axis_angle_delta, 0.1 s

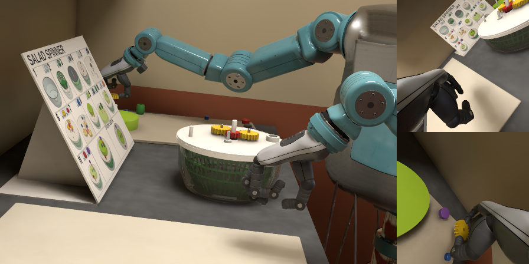R 283 -842 58, -22 -20 -96, 66 -75 0, 21, tips 17 22 106, 17 71 107, 6 45 62. L 571 46 86, 0 0 -100, -57 82 0, 10, tips 18 -29 107, 18 -65 108, 7 -44 74. Base. Camera 1218 541 402, -67 -70 -25, -74 66 11

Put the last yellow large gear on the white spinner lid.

right position: 0.9 3.6 3.1; rotation: 0.03 0.03 1.00 7.8; gripper: 0.6; thumb: 0.0 0.5 -0.1; index: 0.1 -0.6 -0.1; middle: 0.0 0.0 0.0
left position: 0.0 0.0 0.0; gripper: 1.0; thumb: 0.0 0.0 0.0; index: 0.0 0.0 0.0; middle: 0.0 0.0 0.0
base: 0.0 0.0 0.0
